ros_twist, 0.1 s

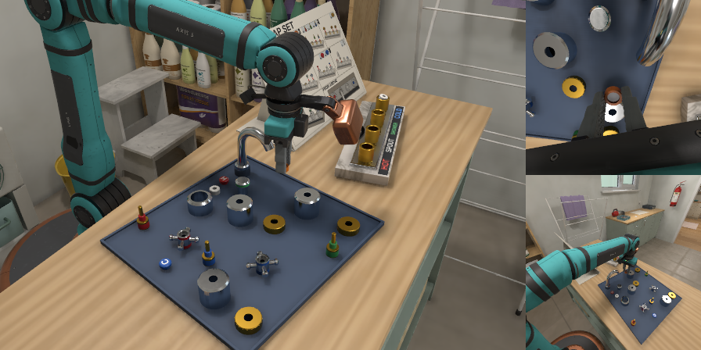R 588 -265 109, -1 0 -100, 31 95 0, 22. Base. Camera 567 -1078 652, -2 82 -58, 100 2 -1

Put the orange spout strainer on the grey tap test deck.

twist: {linear: {x: 0.206, y: 0.188, z: 0.013}, angular: {x: 0.00, y: 0.00, z: 0.00}}
gripper: {position: 0.000}
cmd_vel: {linear: {x: 0.000, y: 0.000}, angular: {z: 0.00}}
